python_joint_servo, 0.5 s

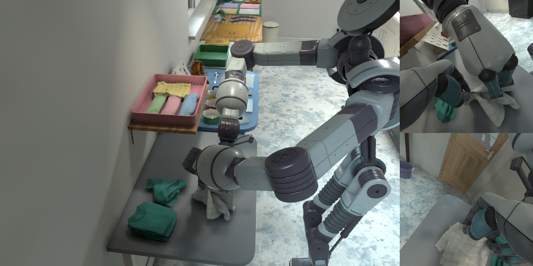R joints 97 17 -112 103 70 -32 10, 518 208 893, 1 0 -100, 9 100 0, 0, tips 19 51 152, 26 68 154, 6 63 152. L joints 99 55 -113 99 -62 40 118, 617 204 890, 0 0 -100, -8 100 0, 0, tips 20 -51 151, 28 -69 154, 6 -65 152. Torso joints 537. Base. Camera 456 1285 1892, 13 -82 -56, -99 -15 -1
right.servo_j([1.697, 0.293, -1.953, 1.804, 1.228, -0.555, 0.178])
right.gripper.move(0.000)
right.move_thumb(0.019, 0.051, 0.152)
right.move_index(0.026, 0.068, 0.154)
right.move_middle(0.006, 0.063, 0.152)
left.servo_j([1.726, 0.954, -1.969, 1.727, -1.075, 0.690, 2.053])
left.gripper.move(0.000)
left.move_thumb(0.020, -0.051, 0.151)
left.move_index(0.028, -0.069, 0.154)
left.move_middle(0.006, -0.065, 0.152)
torso.move(0.537)
base.move(0.000, 0.000, 0.000)

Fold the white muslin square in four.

right.servo_j([1.745, 0.341, -1.933, 1.910, 1.216, -0.596, 0.236])
right.move_thumb(0.025, 0.078, 0.140)
right.move_index(0.029, 0.047, 0.145)
right.move_middle(0.006, 0.058, 0.149)
left.servo_j([1.796, 0.986, -1.983, 1.823, -1.118, 0.699, 2.150])
left.move_thumb(0.025, -0.077, 0.140)
left.move_index(0.029, -0.050, 0.146)
left.move_middle(0.006, -0.060, 0.150)
